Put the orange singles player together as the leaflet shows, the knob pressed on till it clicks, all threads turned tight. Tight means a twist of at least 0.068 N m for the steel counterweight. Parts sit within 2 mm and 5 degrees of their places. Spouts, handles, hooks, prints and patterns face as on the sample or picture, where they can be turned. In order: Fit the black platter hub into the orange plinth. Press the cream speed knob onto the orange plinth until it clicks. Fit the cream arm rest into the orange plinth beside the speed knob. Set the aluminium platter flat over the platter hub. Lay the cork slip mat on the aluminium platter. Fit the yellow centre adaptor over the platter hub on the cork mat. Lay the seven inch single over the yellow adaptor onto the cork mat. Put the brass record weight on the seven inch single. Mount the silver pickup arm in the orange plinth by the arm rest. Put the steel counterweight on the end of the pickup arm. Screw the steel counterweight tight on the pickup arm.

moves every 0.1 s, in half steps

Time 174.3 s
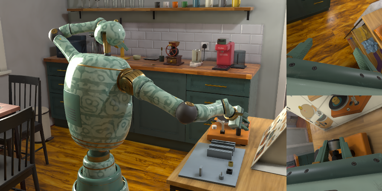C516 R631656645569565533471566431028e543611576 L465571787561574528542500409110e361544761

R498504494431496527500
R496504493424496531500
R496502493421498530500
R496500493418498530500
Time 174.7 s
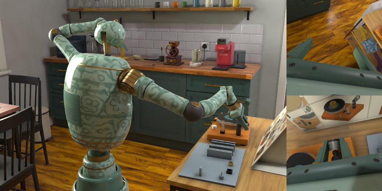C516 R631657644552585492465512407028e553615595 L465571787561574528542500409110e361544761

R498498494422496529500
R498496494428496527500
R498496494437498522500
R497496497450500519500
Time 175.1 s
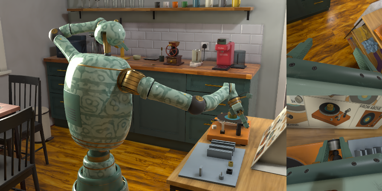C516 R631656643536578449472456415028e559615620 L465571787561574528542500409110e361544761

R497498497462500514500
R499498498487500503500
R500500500515500493513
R500502500541502483500
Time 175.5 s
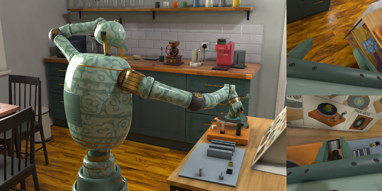C516 R630656643533573440474446420042e559615626 L465571788561574528542500409110e361544761

R501504502560504478500
R501504504576504472500
R501502504586504466500
R502498506589504466500
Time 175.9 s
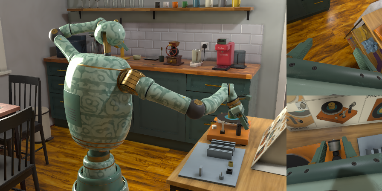C516 R631657644549585483465501406041e555616600 L465571787561574528542500409110e361544761

R502496506589504466500
R504494507583502468500
R504492507576502469500
R501490507567500474500
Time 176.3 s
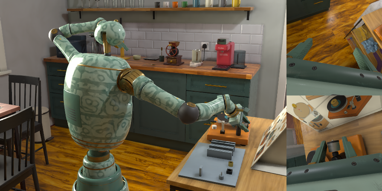C516 R632657645568567529470563428041e543611577 L465571787561574528542500409110e361544761

R498492504551498480500
R498496501534500487500
R497498500516500494500
hold
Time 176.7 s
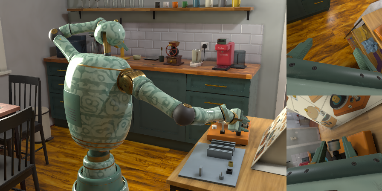C516 R631656645574549545477582448041e539611572 L465571787561574528542500409110e361544761

R500500500
hold
R500500500494500500484
R499498498480500498500
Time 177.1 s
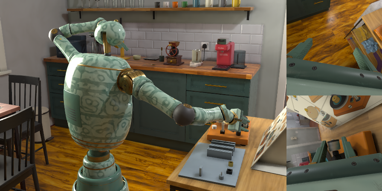C516 R631656645574550545477582447028e539611572 L465571787561574528542500409110e361544761

R499500498466500503500
R499502498455502512500
R497504497443502520500
R496504495433500526500
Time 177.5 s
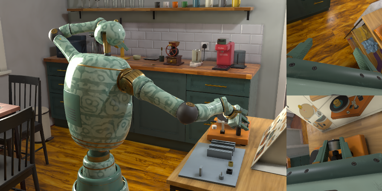C516 R631656645570567525472558423028e544612578 L465571787561574528542500409110e361544761

R495504494428500530500
R496502493422502532500
R496500493419502532500
R496498495422500529500
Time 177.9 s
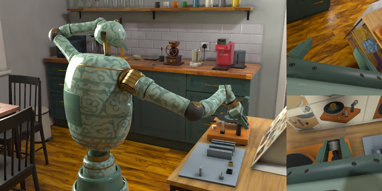C516 R631656644552583481466500406028e554617600 L465571787561574528542500409110e361544761

R496498495425500527500
R496496495436502523500
R496496495446502520500
R497498497462500514500
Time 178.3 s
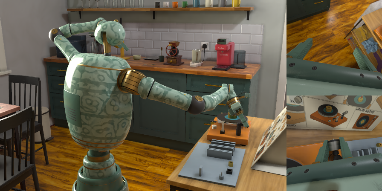C516 R630655643537572441471449419028e559616623 L465571787561574528542500409110e361544761

R499498498
R499500498509502495500
R500504500535502486513
R500506500556500479500
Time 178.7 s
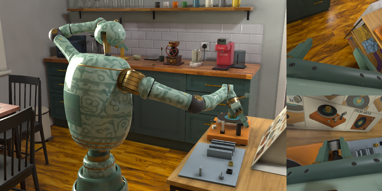C516 R630655643539574445470453417037e559617621 L465571788561574528542500409110e361544761

R500504503570500472500
R501502504583500468500
R502500506589500466500
R504498505591500465500
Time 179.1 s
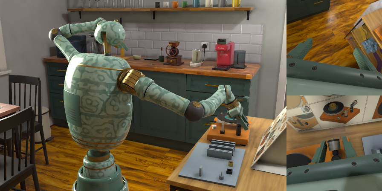C516 R631657644557582492465516408041e552616593 L465571787561574528542500409110e361544761

R504496507585498467500
R504492507579498470500
R501492504570498472500
R498494504554496477500
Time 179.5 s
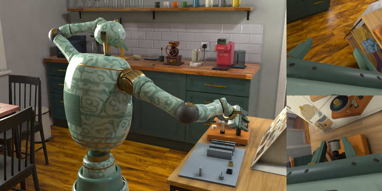C516 R631656645574558534475571434041e541611574 L465571787561574528542500409110e361544761

R498498504534496487494
R500500500504500499500
R500500497480502507490
R499502496460500515500
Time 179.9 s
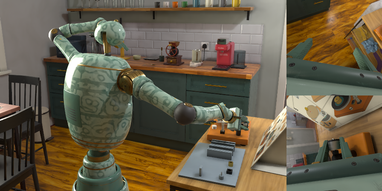C516 R631656645575553539478576439029e540610573 L465571787561574528542500409110e361544761

R498504494447500521500
R498504494435502526500
R498504494425502529500
R496502493421500530500
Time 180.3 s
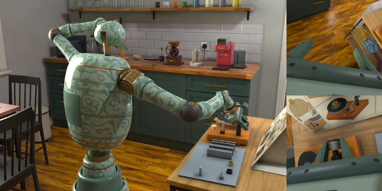C516 R631656645562578507467534412029e549614586 L465571787561574528542500409110e361544761

R496500493419500532500
R496500493421502530500
R498498494425502527500
R496496495434500524500
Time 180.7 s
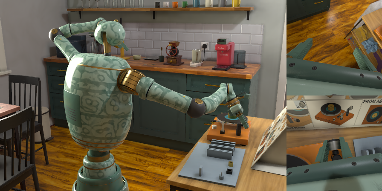C516 R630656643544580459467472410029e558616612 L465571787561574528542500409110e361544761

R496496495446500520500
R499496496459502514500
R497498497475502508500
R497500500503500497500
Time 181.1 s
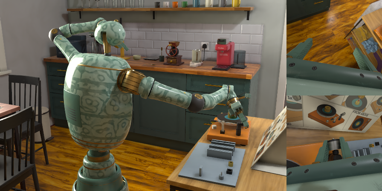C516 R630655643535568436472442424029e559616627 L465571787561574528542500409110e361544761

R500502500531500487512
R500504500553500479500
R501504502569500473500
R503504503582500470500
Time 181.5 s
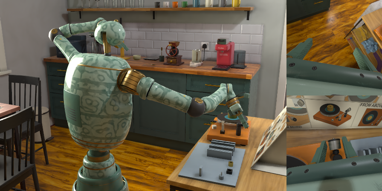C516 R630656644546581463466477409041e557617609 L465571787561574528542500409110e361544761

R502500506589500466500
R502496506589500466500
R502494506585498467500
R504492507581498468500
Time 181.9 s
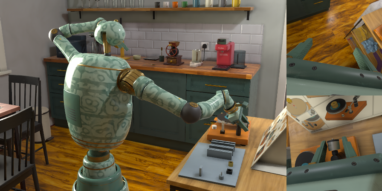C516 R631657644566574515469545416041e547613582 L465571787561574528542500409110e361544761

R502492506573498472500
R500494506557496478500
R498496504540496485494
R500498500512500495500
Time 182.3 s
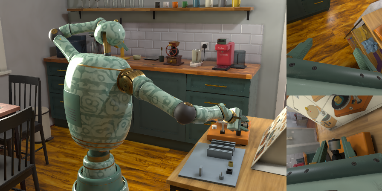C516 R631655645576549543480580444035e540610572 L465571787561574528542500409110e361544761

R499502498484500506490
R500502497462500514500
R499504496449502520500
R498504494437502525500
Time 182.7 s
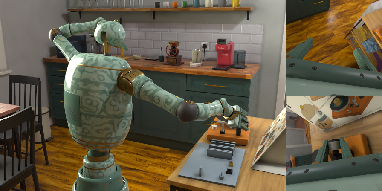C516 R631656645571564529473562427029e544609576 L465571787561574528542500409110e361544761

R495504494427500528500
R496504493421500530500
R496502493419502532500
R496500493421502530500
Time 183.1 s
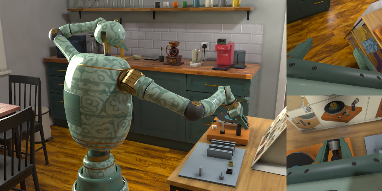C516 R630656644554583485466505406029e554615597 L465571787561574528542500409110e361544761

R498498494424500528500
R498496494433500526500
R496496495442502521500
R497496497455502515500
